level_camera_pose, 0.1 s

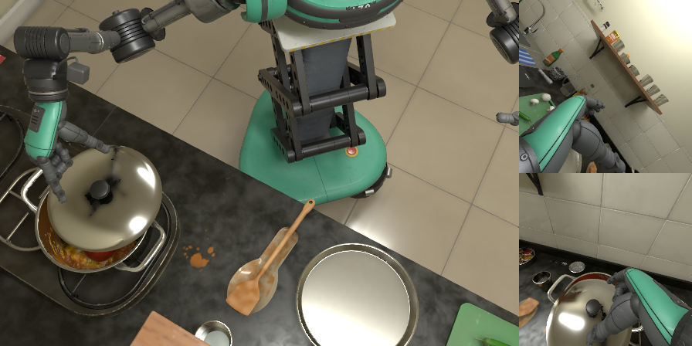R -307 815 353, 39 88 -26, -56 0 -83, 67, tips 15 -9 124, 15 102 125, 6 44 74, -10 40 66, -21 39 60. L 398 714 345, -97 -6 -24, -24 2 97, 96, tips 15 12 123, 21 -106 124, 4 -106 125, -13 -107 122, -28 -104 102. Camera 1939, 0 92 40, 100 0 0
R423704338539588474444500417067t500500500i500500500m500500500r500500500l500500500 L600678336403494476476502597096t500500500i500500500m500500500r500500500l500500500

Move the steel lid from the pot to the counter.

R423707338539588474444500417051t500512500i500487500 L599678336
